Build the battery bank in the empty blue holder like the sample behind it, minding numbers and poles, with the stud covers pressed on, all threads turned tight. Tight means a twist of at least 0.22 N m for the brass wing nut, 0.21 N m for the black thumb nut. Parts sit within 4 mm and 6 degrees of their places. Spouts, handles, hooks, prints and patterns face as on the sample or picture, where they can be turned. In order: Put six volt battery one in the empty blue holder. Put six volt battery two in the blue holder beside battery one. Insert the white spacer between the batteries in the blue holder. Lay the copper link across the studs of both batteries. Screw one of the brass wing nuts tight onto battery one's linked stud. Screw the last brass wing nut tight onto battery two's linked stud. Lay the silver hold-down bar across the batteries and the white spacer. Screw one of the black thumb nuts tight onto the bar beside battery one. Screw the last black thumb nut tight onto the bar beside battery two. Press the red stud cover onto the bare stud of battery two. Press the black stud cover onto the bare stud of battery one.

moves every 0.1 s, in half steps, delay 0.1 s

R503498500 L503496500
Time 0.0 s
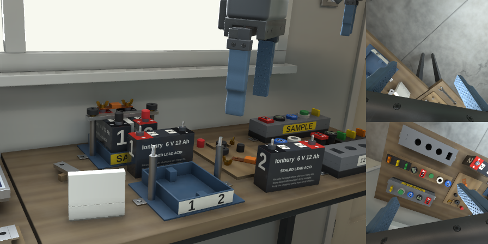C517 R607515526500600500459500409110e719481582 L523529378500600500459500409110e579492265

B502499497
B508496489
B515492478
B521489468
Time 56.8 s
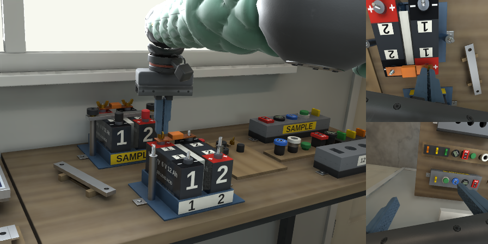C517 R632516577500600500437500422110e754481602 L494568460500600500401500485002e533497340

L501498499500612500500
L501498499501612501500e496506513
L501498499501612501500
L501498499500612500500e494510514
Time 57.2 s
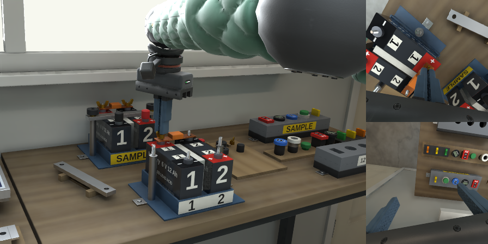C517 R632516577500600500437500422110e754481602 L494568460500600500423500563002e533498340

L501498499500610500500
L501498499500614500500e496506513
L501498499500612500500
L501498499500612500500e496506513
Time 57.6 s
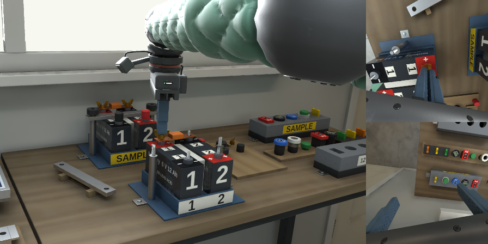C517 R632516577500600500437500422110e754481602 L494568460500600500495500600002e533499340

L501498499500610500500
L501498499500610500500e494510514
L501498499500612500500e496504513
L501498499500598500500
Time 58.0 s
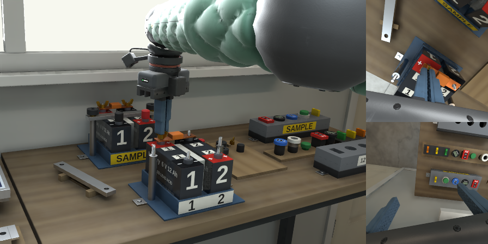C517 R632515577500600500437500422110e754481602 L494568460500600500570500572002e533501340

L501498499500558500500
hold
hold
L501498499500500500536
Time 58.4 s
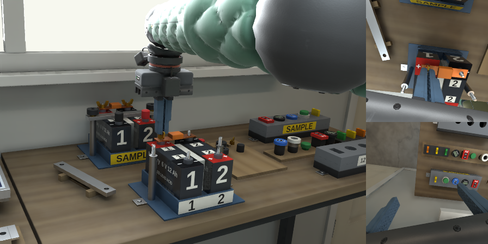C517 R632516577500600500437500422110e754481602 L494568460500600500590500543002e533501339

hold
hold
L503496500
hold
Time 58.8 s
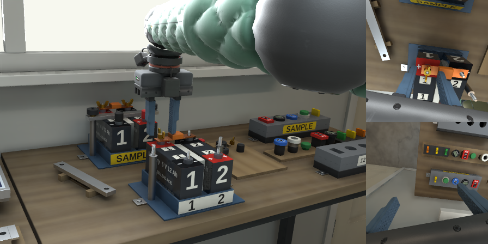C517 R632516577500600500437500422110e754481602 L494568460500600500591500543038e533501339

L503496500500468500500
L501496499500424500500e496498516
L501496499500398500500
L503494500501392501500e497492514
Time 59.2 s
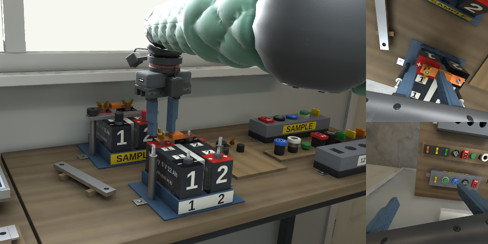C517 R632515577500600500437500422110e754481602 L494568460500600500570500572038e533501340

L503496500500392500500
L501496499500390500500
L501498499500392500500e496498516
L501496499500394500500
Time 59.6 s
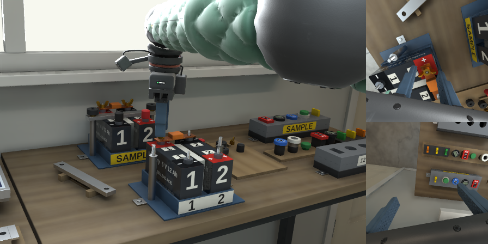C517 R632515577500600500437500422110e754481602 L494568460500600500497500600038e533500339

L503494500500392500500e497492514
L504498499500390500500
L503496500500390500500e496494518
L501498499500392500500
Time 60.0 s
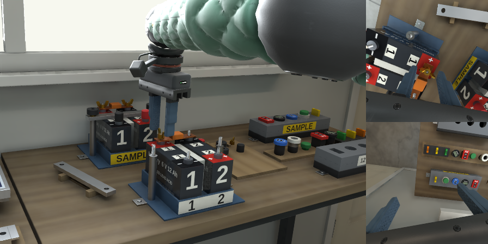C517 R632516577500600500437500422110e754481602 L494568460500600500425500567038e533499340

L501496499500392500500e496494518
L501496499500394500500
L501494499500392500500e496494518
L503498500500392500500
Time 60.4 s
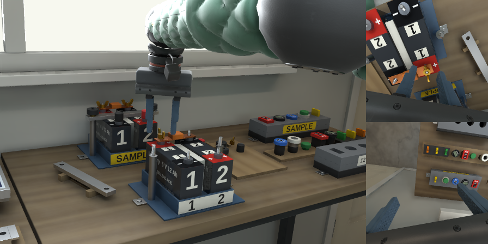C517 R632516577500600500437500422110e754481602 L494568460500600500400500492038e533497340

L503498500500392500500e496494518
L501498499500392500500
L501496499500390500500e496494518
L503496500500394500500
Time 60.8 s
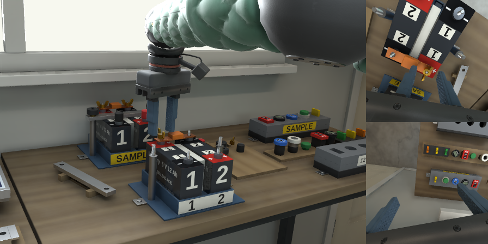C517 R632515577500600500437500422110e754481602 L494568460500600500436500423038e533496340

L503496500500392500500e497492517
L501498499500390500500
L501496499500392500500e497490517
L503496500500390500500
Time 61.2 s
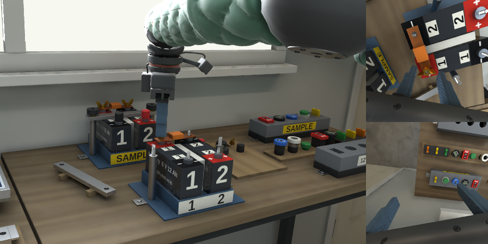C517 R632516577500600500437500422110e754481602 L494568460500600500512499401038e533494341

L503496500500392500500
L503496497500390500500e496496518
L501496499500390500500
L503496500501414501500
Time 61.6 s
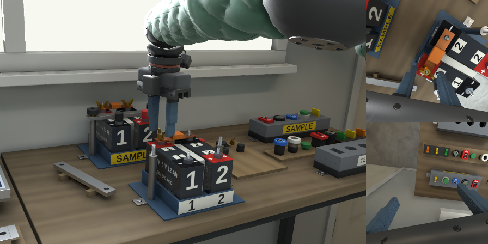C517 R632516577500600500437500422110e754481602 L494568460501600500580499439038e534492341

L503498497500454500500e496496518
hold
hold
hold
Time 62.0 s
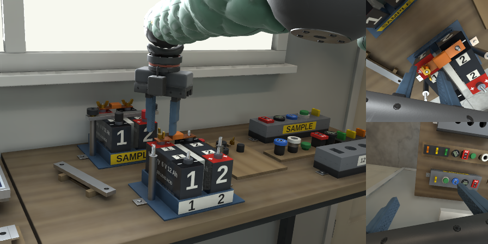C517 R632516577500600500437500422110e754481602 L494568460501600500594499466038e534490341

L503498500501500501462
hold
L501496499
hold
hold
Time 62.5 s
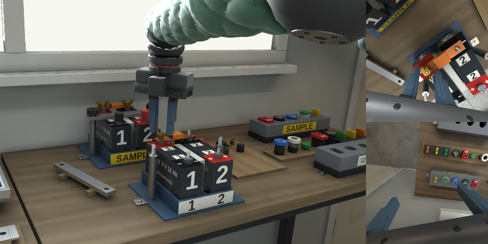C517 R632515577500600500437500422110e754481602 L494568460500600500594500466015e534491341

hold
L503496500500520500500
L503496500500562500500
L503496500500596500500e493510518
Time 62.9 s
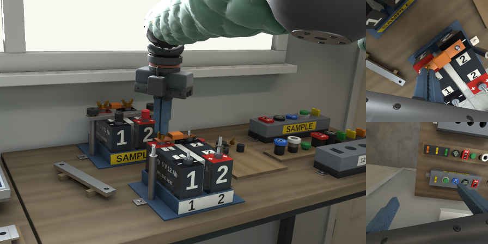C517 R632516577500600500437500422110e754481602 L494568460500600500592500461002e534491341

L501496499500606500500
L503496500499608501500e493510518
L501496499499608501500
L501496499500608500500e494510514
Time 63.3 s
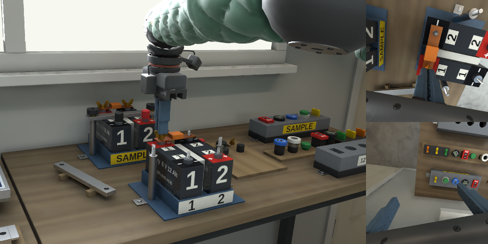C517 R632515577500600500437500422110e754481602 L494568460500600500541500409002e534493341

L501496499500608500500
L504496499499610501500e494508514
L503496497500610500500
L503496497500610500500e494508514
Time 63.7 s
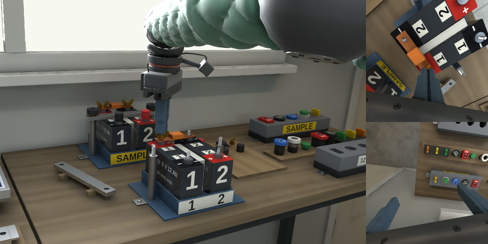C517 R632515577500600500437500422110e754481602 L494568460500600500463500407002e533495341

L503496497500610500500
L501496499499610501500e496506513
L501496499501606501500
L501496499501608501500e496506513
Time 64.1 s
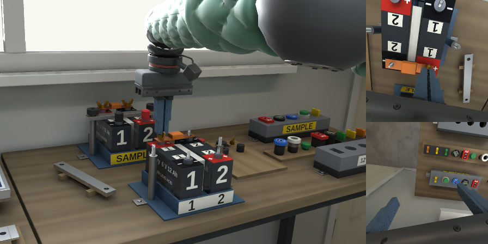C517 R632516577500600500437500422110e754481602 L494568460500600500407500463002e533496340

L501496499500608500500
L501496499500610500500e494510514
L501496499501608501500
L501496499501608501500e496504513
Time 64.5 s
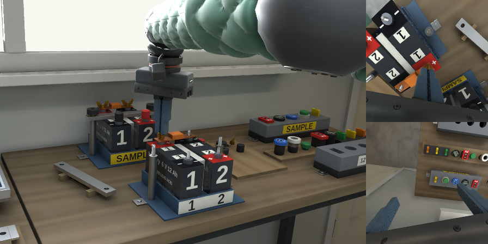C517 R632515577500600500437500422110e754481602 L494568460500600500409500542002e533498340

L501496499500608500500
L501496499500608500500
L501496499500608500500e496510510
L501496499500610500500
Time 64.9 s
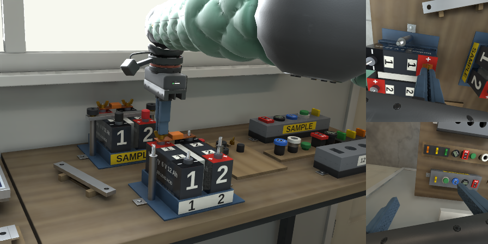C517 R632515577500600500437500422110e754481602 L494568460500600500466500594002e533499340

L501496499500608500500e496506513
L501496499500606500500
L500496500500608500500e496504513
L500496500501608499500
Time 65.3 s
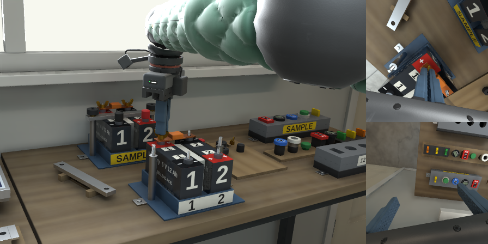C517 R632516577500600500437500422110e754481602 L494568460500600500545500589002e533501339

L500496500500596500500
L501496499500560500500e496506513
hold
hold
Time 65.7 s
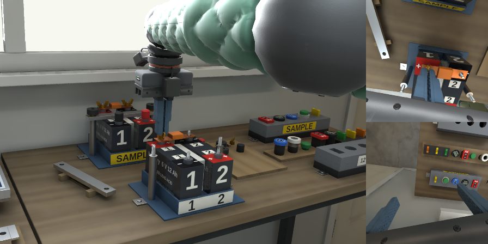C517 R632516577500600500437500422110e754481602 L494568460500600500590500544002e533502339

L503496500500500500536
hold
hold
hold
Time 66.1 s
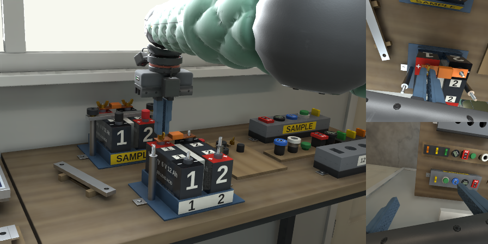C517 R632515577500600500437500422110e754481602 L494568460500600500591500542015e533501339

hold
L501498499500472500500
L501496499500428500500e496498516
L501496499500402500500
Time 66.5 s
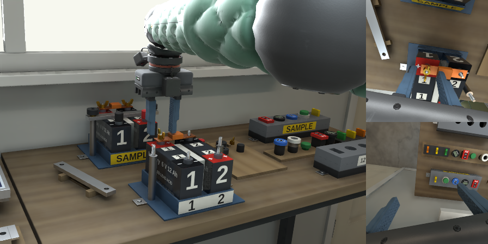C517 R632516577500600500437500422110e754481602 L494568460501600500587499550038e533501339

L503496500500392500500e497492514
L503498500500390500500
L503494500500394500500
L501496499500392500500e496496516
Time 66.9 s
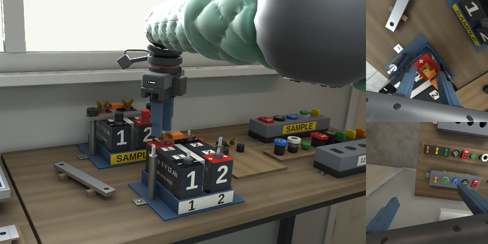C517 R632516577500600500437500422110e754481602 L494568460500600501528499596038e533500339

L501498499500390500500
L501496499499394501500e496494518
L501498499500392500500
L503494500500392500500e496494518
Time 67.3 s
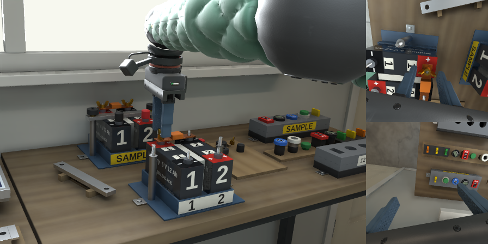C517 R632516577500600500437500422110e754481602 L494568460500600500451500587038e533499340

L503498500500392500500
L503496500500392500500e496494518
L501498499500394500500
L501496499500390500500e496494518
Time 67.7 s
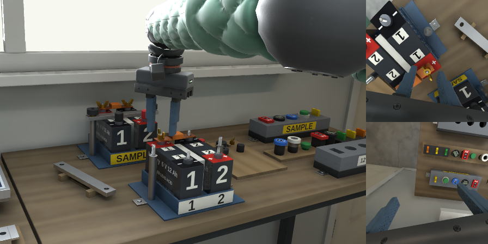C517 R632516577500600500437500422110e754481602 L494568460500600500403500525038e533497340

L501496499500390500500
L501496499500392500500e496494518
L501498499500392500500
L503496500500392500500e496496518
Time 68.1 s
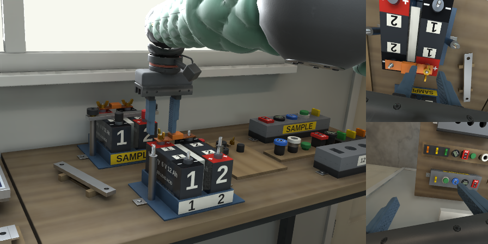C517 R632515577500600500437500422110e754481602 L494568460500600500415500447038e533496340

L503496500500390500500
L503496500500392500500e497490517
L503496497500394500500
L503496500500392500500
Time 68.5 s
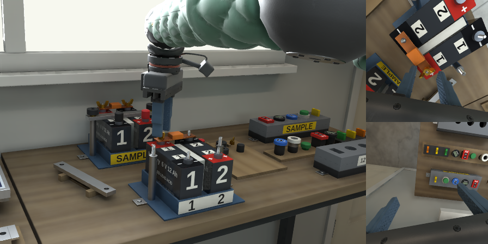C517 R632516577500600500437500422110e754481602 L494568460500600500480500402038e533494341

L503498500500392500500e496496518
L501498499500392500500
L501496499501390501500e497490517
L501496499501390501500
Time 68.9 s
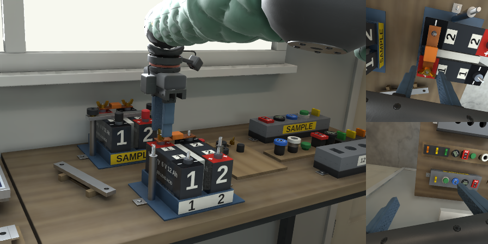C517 R632515577500600500437500422110e754481602 L494568460501600499556499417038e534493341

L503494500500408500500
L503498497500450500500e496498518
L501498499500484500500
hold
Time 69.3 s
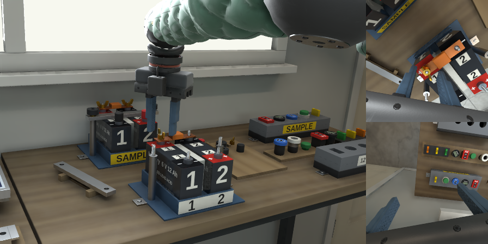C517 R632516577500600500437500422110e754481602 L494568460500600500594500466038e534491341

hold
L503496500500500500462
hold
L501496499
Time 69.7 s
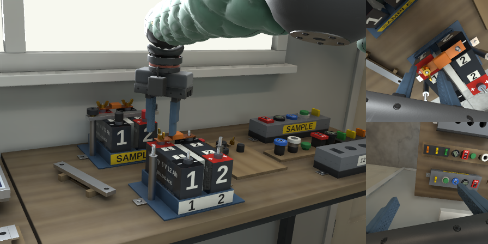C517 R632515577500600500437500422110e754481602 L494568460501600500594499466028e534491341

hold
hold
hold
L501496499500518500500
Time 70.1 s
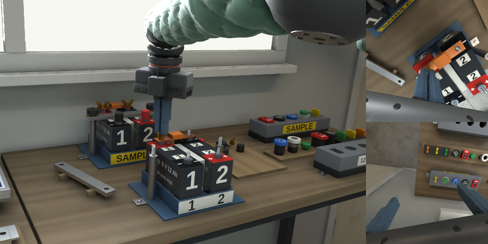C517 R632516577500600500437500422110e754481602 L494568460501600500594499466002e534491341

L501496499500558500500
L501496499500592500500e494508514
L501496499500604500500
L501496499500610500500e494508514
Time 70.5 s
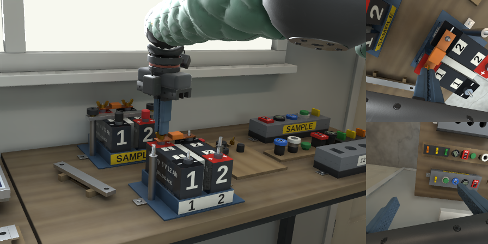C517 R632515577500600500437500422110e754481602 L494568460501600500567499426002e534492341

L501496499500606500500
L501496499500608500500e494510514
L501496499500608500500
L501496499500610500500e494510514
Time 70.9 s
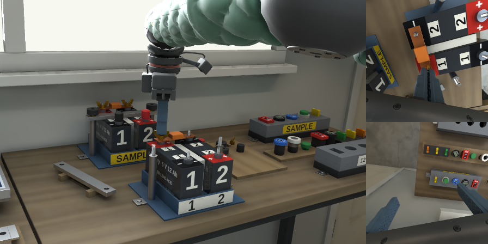C517 R632516577500600500437500422110e754481602 L494568460500600499494499400002e533494341

L501496499500610500500
L501496499500608500500e496508510
L501496499500606500500
L501496499500608500500e496504513
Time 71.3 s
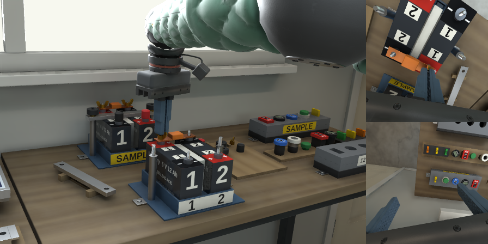C517 R632515577500600500437500422110e754481602 L494568460500600500424500435002e533496340

L501496499500608500500
L501496499500606500500
L501496499501610501500e494510514
L501496499501608501500
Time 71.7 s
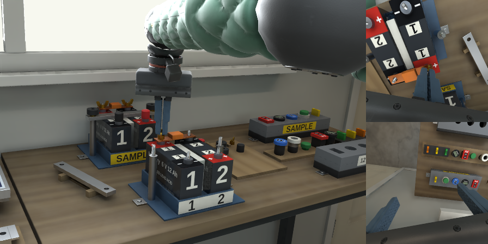C517 R632516577500600500437500422110e754481602 L494568460500600500400500509002e533498340

L501496499500608500500e494506517
L501496499500600500500
L501496499501582501500
L501496499501556501500e496504513
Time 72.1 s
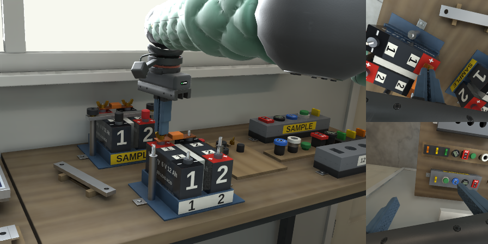C517 R632516577500600500437500422110e754481602 L494568460500600500434500575002e533499340

L501496499500530500500
hold
hold
L501496499500504500513
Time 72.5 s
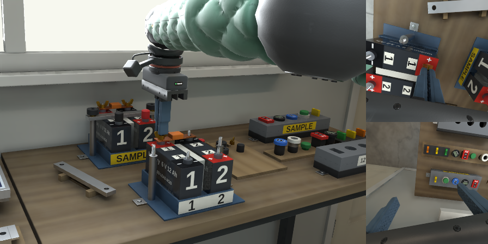C517 R632516577500600500437500422110e754481602 L494568460500600500448500585002e533499340

hold
hold
hold
L503496500
L503482500500500500500
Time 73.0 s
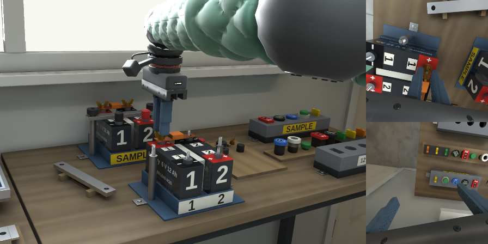C517 R632515577500600500437500422110e754481602 L494568460500600500449500586015e533499340

L506468503500496500532
L522472528500474500500
L545490560500448500500e486486562
L559508585499430501500e483486582
